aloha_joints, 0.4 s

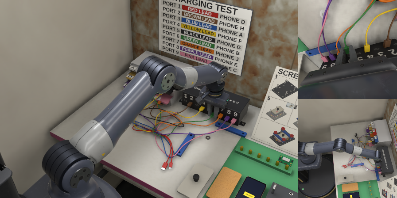R joints 13 72 37 1 65 -14, 713 -148 40, 11 0 -99, 0 100 0, 15. Torso joints 505. Base. Camera -325 -537 980, 65 44 -62, 55 -83 -2
[0.232, 1.255, 0.648, 0.025, 1.132, -0.238, 0.13, 0.505, 0.000, 0.000, 0.000]

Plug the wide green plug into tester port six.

[0.228, 1.291, 0.575, 0.026, 1.164, -0.233, 0.07, 0.505, 0.000, 0.000, 0.000]
